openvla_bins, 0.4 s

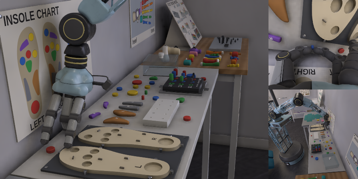R -176 107 934, -11 96 25, -14 23 -96, 3, tips 0 -16 157, 30 116 163, 0 10 160, -30 115 164. Base. Camera 1210, -3 -95 -32

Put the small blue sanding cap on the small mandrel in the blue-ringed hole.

129 126 128 128 128 128 2 128 128 128 128 128 128 128 128 128 128 128 128 128 128 128
